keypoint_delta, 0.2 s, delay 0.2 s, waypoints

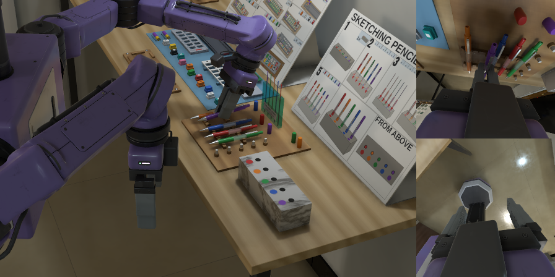R -80 707 866, 0 100 0, -2 0 -100, 94. L 54 903 1452, -36 92 -17, 40 -1 -92, 11. Base. Camera 953, 1 56 83, 100 -2 0

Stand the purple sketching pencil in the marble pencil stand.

R500500499 L508447400573519532582520513 B500500500
